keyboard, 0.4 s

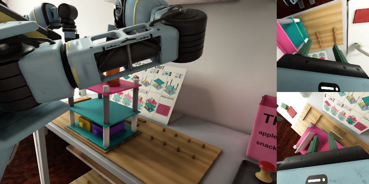R -84 83 794, -20 84 51, 98 12 18, 30. L -332 119 934, 0 100 -1, -38 1 92, 70. Base. Camera 417, 1 29 96, 100 -5 0

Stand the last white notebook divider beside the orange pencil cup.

R> d63 f8 w16 q28 j4
